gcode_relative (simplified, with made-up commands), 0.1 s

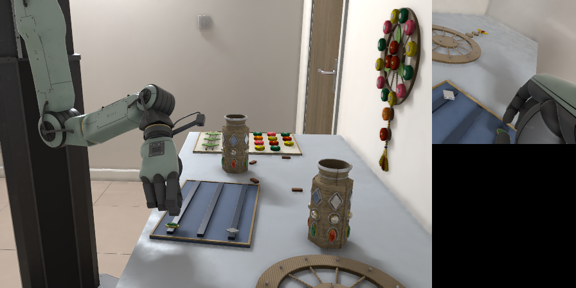R 547 155 42, 17 11 -98, 83 -56 8, 6, tips 22 38 128, 24 75 131, 8 52 89, -13 48 80. Camera 1261 -188 431, -82 50 -29, 52 85 1

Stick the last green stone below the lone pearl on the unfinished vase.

G91 G1 X-2.8 Y-7.2 Z-1.9 A2.9 B-0.2 C-2.1 S6.2
